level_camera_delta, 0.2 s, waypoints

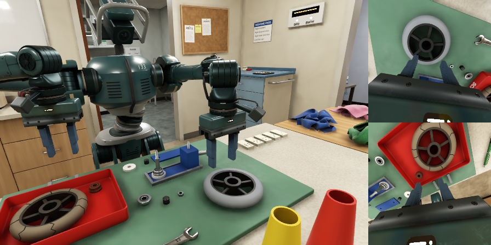R -306 205 451, -1 100 0, -97 -1 -25, 42. L 85 253 462, 0 100 0, -84 0 -54, 56. Base. Camera 360, -1 31 95, 100 5 0

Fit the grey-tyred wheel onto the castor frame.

R500500500 L526519490500499499500 B500500500
